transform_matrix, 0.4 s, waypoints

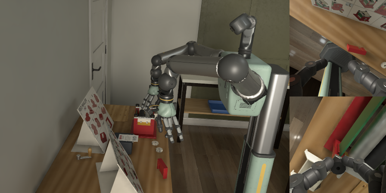R 474 -397 146, -1 1 -100, 79 61 0, 11, tips 0 -16 143, 23 87 141, 0 13 145, -23 78 145. L 440 298 308, -1 -1 -100, 50 -87 0, 34, tips 0 27 145, 23 -103 129, 0 -25 147, -23 -103 129. Base. Camera 521 1474 909, 1 -94 -35, -100 -3 6
right matrix: -0.608 0.794 -0.008 0.474 0.794 0.608 0.012 -0.397 0.015 0.001 -1.000 0.146; gripper: 0.011; thumb: 0.000 -0.016 0.143; index: 0.023 0.087 0.141; middle: 0.000 0.013 0.145; ring: -0.023 0.078 0.145
left matrix: 0.868 0.497 -0.011 0.440 0.497 -0.868 -0.005 0.298 -0.012 -0.001 -1.000 0.308; gripper: 0.034; thumb: 0.000 0.027 0.145; index: 0.023 -0.103 0.129; middle: 0.000 -0.025 0.147; ring: -0.023 -0.103 0.129
base: 0.000 0.000 0.000

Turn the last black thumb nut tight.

right matrix: -0.607 0.795 -0.006 0.476 0.795 0.607 0.008 -0.399 0.010 0.000 -1.000 0.146; gripper: 0.000; thumb: 0.000 0.017 0.125; index: 0.023 0.089 0.140; middle: 0.000 -0.032 0.113; ring: -0.023 0.077 0.145
left matrix: 0.868 0.497 -0.012 0.440 0.497 -0.868 -0.004 0.299 -0.012 -0.002 -1.000 0.308; gripper: 0.033; thumb: 0.000 0.026 0.145
